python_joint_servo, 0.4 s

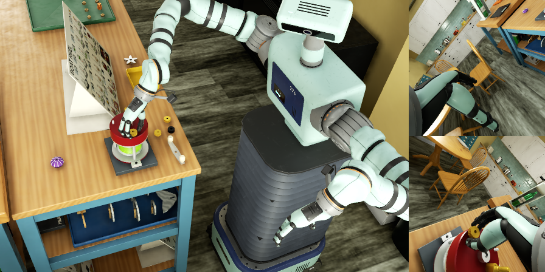R joints 111 55 -96 97 93 -59 72, 586 -82 156, -1 0 -100, 94 34 -1, 26, tips 12 22 104, 20 60 106, 5 61 105. L joints -27 83 65 123 121 -100 53, 356 448 248, 0 0 -100, -100 0 0, 81, tips 13 10 103, 18 -89 104, 3 -90 105. Torso joints 213. Base. Camera 854 865 1188, -33 -60 -73, -91 40 8
right.servo_j([1.936, 0.953, -1.674, 1.699, 1.624, -1.028, 1.253])
right.gripper.move(0.026)
right.move_thumb(0.012, 0.022, 0.104)
right.move_index(0.020, 0.060, 0.106)
right.move_middle(0.005, 0.061, 0.105)
left.servo_j([-0.468, 1.457, 1.142, 2.142, 2.120, -1.737, 0.923])
left.gripper.move(0.081)
left.move_thumb(0.013, 0.010, 0.103)
left.move_index(0.018, -0.089, 0.104)
left.move_middle(0.003, -0.090, 0.105)
torso.move(0.213)
base.move(0.000, 0.000, 0.000)

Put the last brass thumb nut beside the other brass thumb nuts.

right.servo_j([2.158, 0.659, -1.916, 1.541, 1.915, -1.555, 2.392])
right.move_thumb(0.012, 0.020, 0.104)
right.move_index(0.020, 0.059, 0.106)
right.move_middle(0.006, 0.059, 0.105)
left.servo_j([-0.468, 1.457, 1.145, 2.143, 2.122, -1.738, 0.924])
